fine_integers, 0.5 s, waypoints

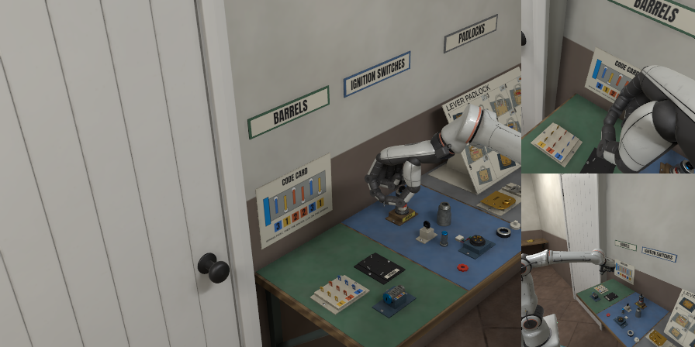R 608 101 246, 3 35 -94, 90 39 17, 0, tips 24 58 154, 26 75 157, 9 62 96, -14 59 85, -30 57 77. Base. Camera -526 939 1144, 79 -36 -49, -45 -89 -8
60768,10069,24638,-15844,-24796,-4671,0,2410,5775,15415,2637,7524,15680,921,6194,9595,-1372,5880,8542,-3004,5675,7723,0,0,0

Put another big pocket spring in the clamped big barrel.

56187,12747,35715,-15254,-22589,-5890,11,2435,6032,15306,2669,7357,15552,901,6188,9661,-1389,5904,8534,-2948,5675,7700,5,-5,0
